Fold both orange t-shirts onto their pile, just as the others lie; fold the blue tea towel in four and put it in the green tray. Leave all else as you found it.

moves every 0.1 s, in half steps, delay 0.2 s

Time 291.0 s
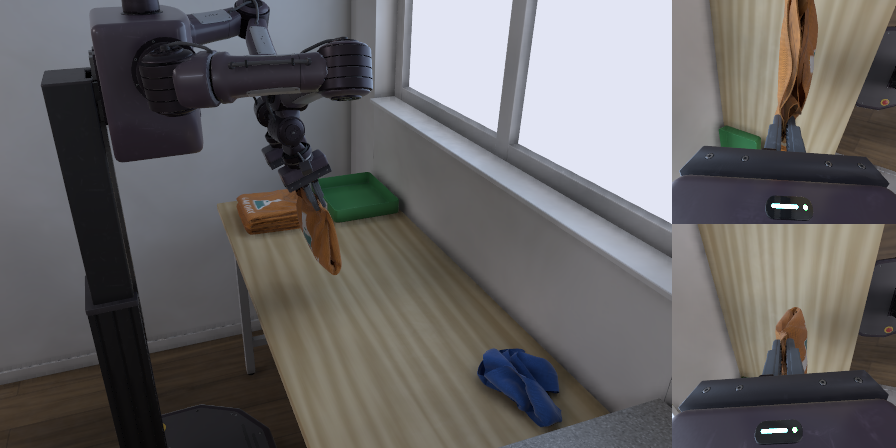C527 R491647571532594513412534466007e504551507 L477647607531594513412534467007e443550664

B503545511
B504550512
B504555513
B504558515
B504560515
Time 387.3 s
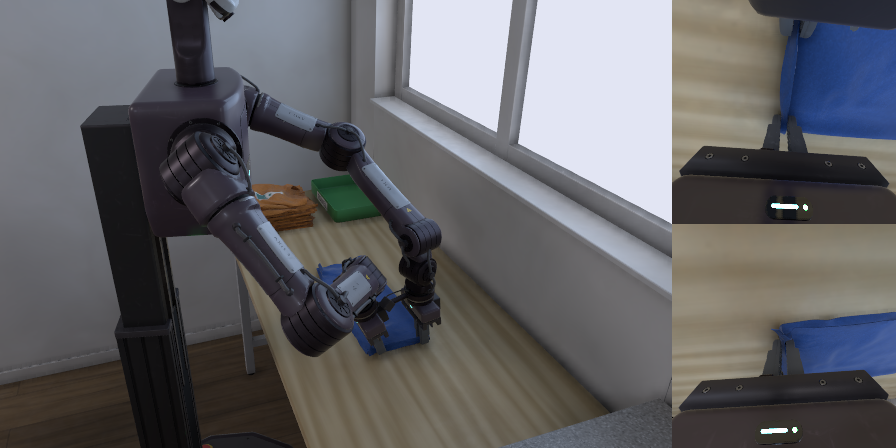C527 R526719524531594516465496594007e493633438 L552719534512599509464496593009e504610576

hold
hold
R496506502
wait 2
R496500502 L496500507
R496494502498498499500 L496494507498500499500
R496484505 L496484507
R496474507497500500500 L495474509497500500500
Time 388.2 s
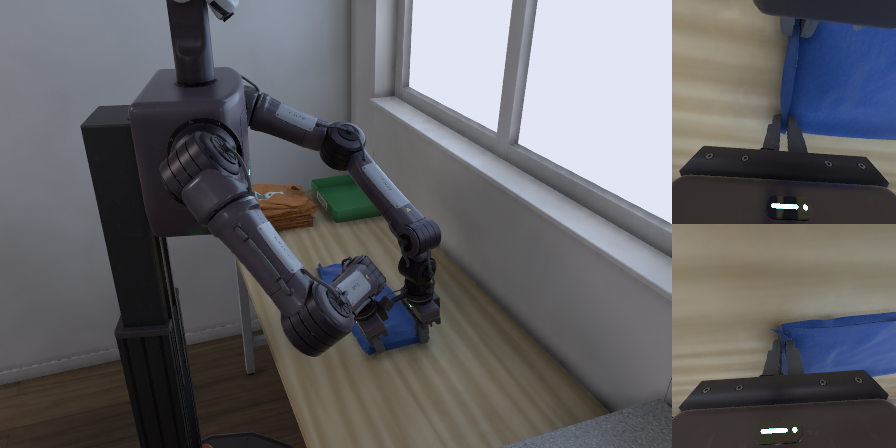C527 R526719525531594516465496593006e493633438 L552719535512599509464496593009e504610577

R494466510496500499500 L494464510496500499500
R492462515494500498500 L492458515493500496500
R491456519491500498500 L491454522491500498500
R490454526490500496500 L490452526491500498500
R489452530490500496500e510518562 L489450530490500496500
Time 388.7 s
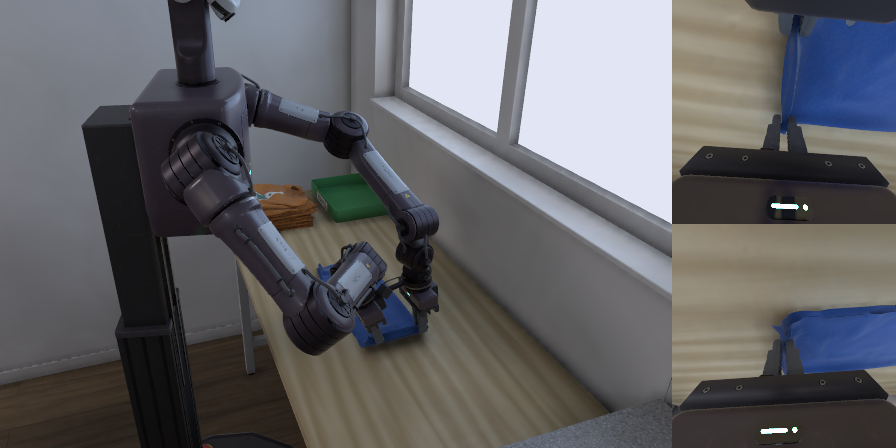C527 R525711527532594513464500593006e493635443 L551711537514599505464500593009e506604590

R489454530490500496495e513514570 L486454531490500496500
R489464528491500498500e528494565 L489464528491500498500
R489474528494500498500e567448557 L490474520494500498500
R491478519494500498500e594404554 L494478516496500499500
R494480510493502499500e578404553 L494480516496500499500
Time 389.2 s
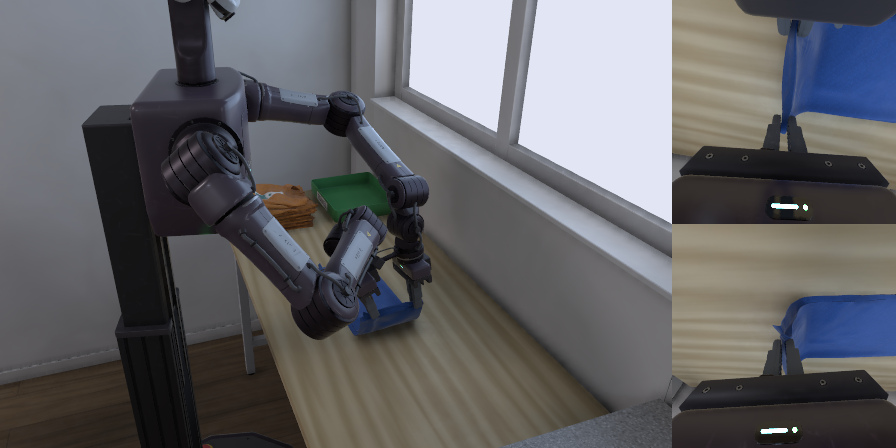C527 R522699535535594506464508593006e501633458 L548699545516599496465509593009e504597606

R492480512493502499500e552424553 L491480519496500499500
R490480518494500500500e537434554 L490478520494500498500
R492484512496500499500e524454537 L491484513
hold
hold
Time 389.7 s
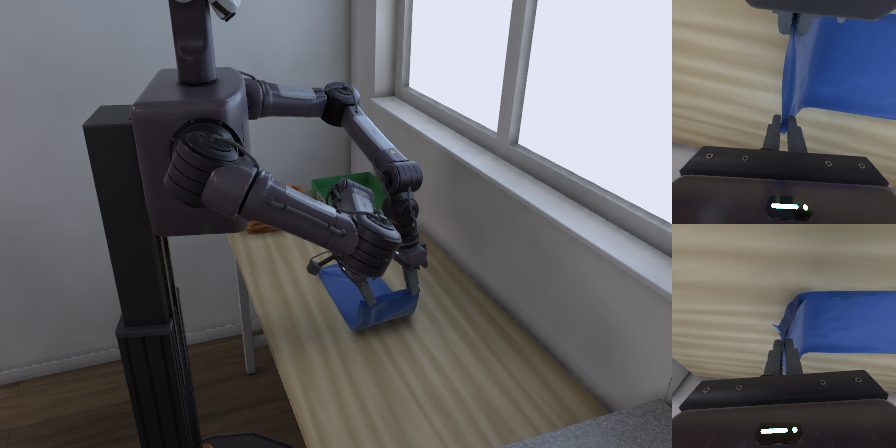C527 R521695539537593501464513592004e514615470 L547694549518598492465514593009e501595614

hold
hold
hold
hold
R496500499 L498500499
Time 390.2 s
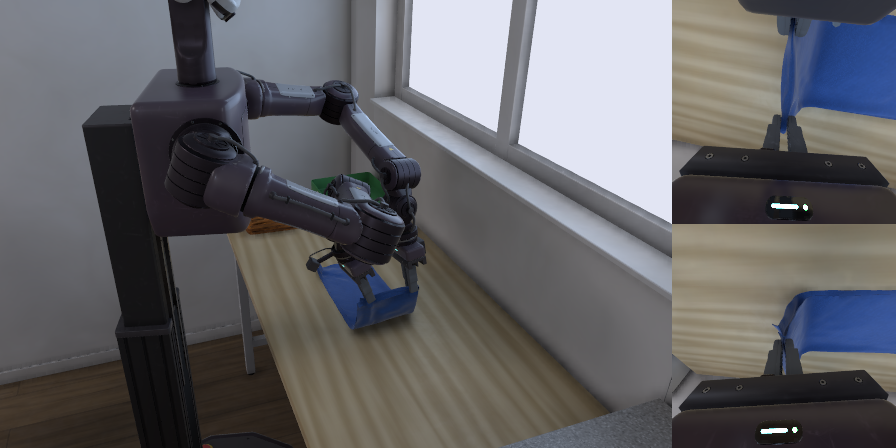C527 R521694540537593500465514592004e515613472 L547694550518598492465514593009e501594615

hold
hold
hold
B500502500
B498508500
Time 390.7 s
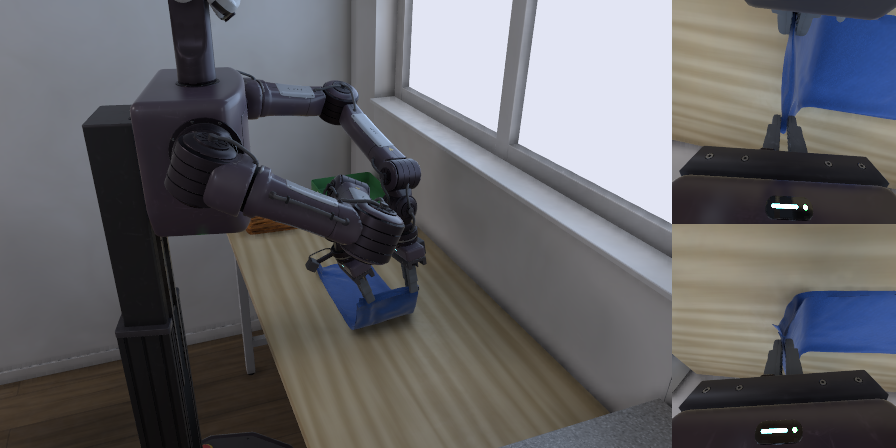C527 R521694540537593500465514592004e515613472 L547694550518598492465514593009e501595615

R497498500 B495519500
B493530500
B491540499
B489547499
B488553500
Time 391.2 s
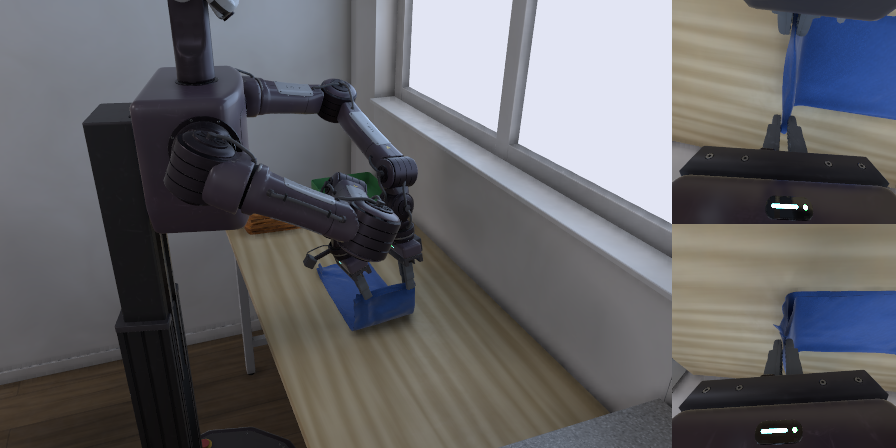C527 R517694548537593500465514592004e511613484 L543694558518598492465514593009e497594627

B487556500
B487557499
B487556499
B488553499
B489547500
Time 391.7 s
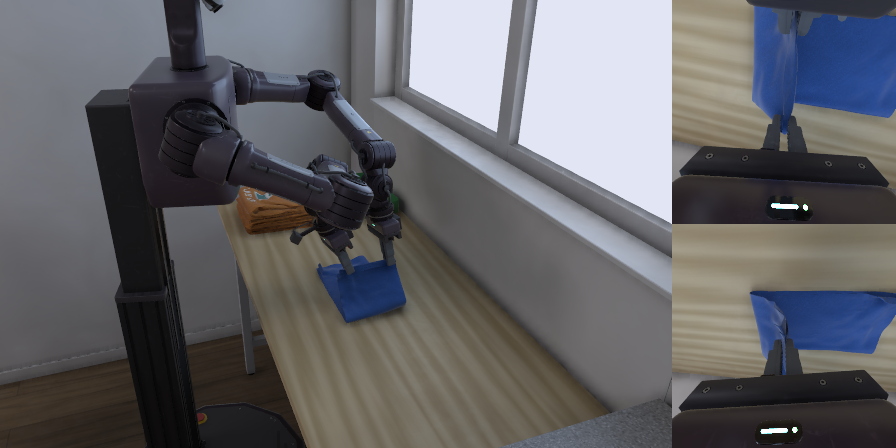C527 R507694578537593500465514593004e501613513 L533694588518598492465514593009e487595656

B491539500
B493530500
B496520499
B498509500
hold
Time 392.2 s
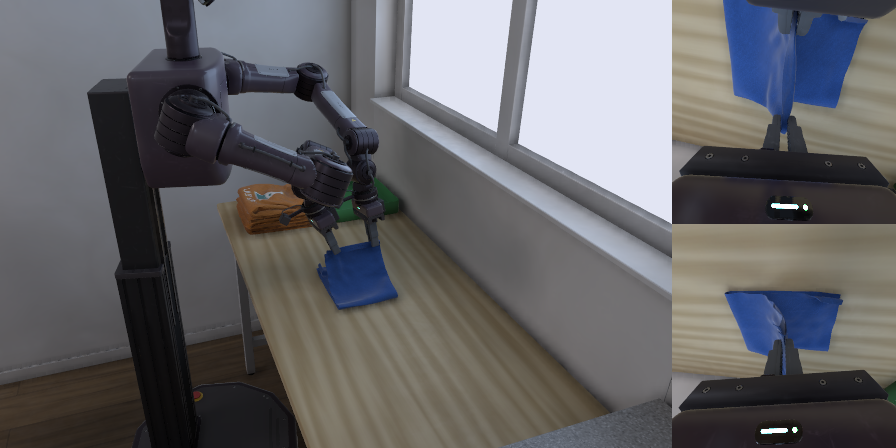C527 R500694599537593499465515593004e495613530 L526694609518598491465515593009e481595673

hold
hold
hold
hold
hold
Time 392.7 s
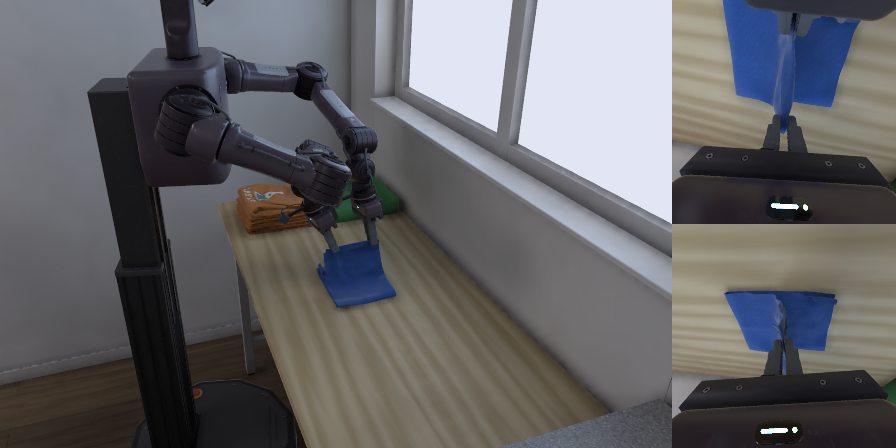C527 R500694600537593500465514593004e494613532 L526694610518598492465514593009e480595675

hold
hold
R496504505498500499500 L496504505498500499500
R492512515497500495500e500496530 L491512513497500497500
R489520525497500492500e497500543 L489522522494500498500
